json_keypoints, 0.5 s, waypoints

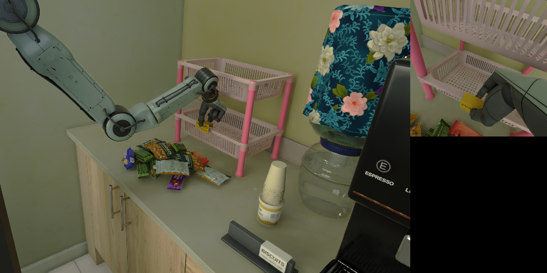R 707 -181 176, 1 32 -95, 98 -19 -5, 13, tips 20 33 149, 21 76 151, 8 54 76, -13 51 67. Base. Camera -292 -818 632, 77 49 -40, 56 -82 8
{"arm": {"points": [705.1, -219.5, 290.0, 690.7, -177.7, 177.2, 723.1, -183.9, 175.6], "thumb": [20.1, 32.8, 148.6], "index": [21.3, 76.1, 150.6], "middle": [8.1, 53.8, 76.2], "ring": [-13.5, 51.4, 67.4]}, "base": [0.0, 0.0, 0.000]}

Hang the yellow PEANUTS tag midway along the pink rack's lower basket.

{"arm": {"points": [726.6, -227.1, 275.6, 717.7, -185.8, 162.8, 737.3, -189.4, 161.7], "thumb": [21.5, 43.0, 146.5], "index": [22.7, 65.1, 147.8], "ring": [-13.4, 51.0, 67.6]}}
